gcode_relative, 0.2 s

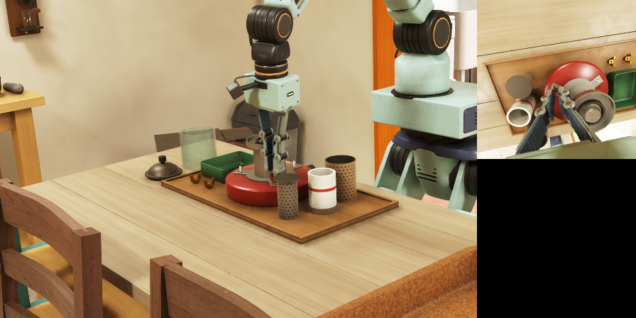R 563 63 97, -5 -9 -99, 10 -99 8, 11. Base. Camera 1494 1187 547, -57 -77 -29, -79 61 -7

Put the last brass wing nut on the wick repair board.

G91 G1 X0.2 Y-0.5 Z-7.5 A0.2 B0.0 C-1.2 S11.0
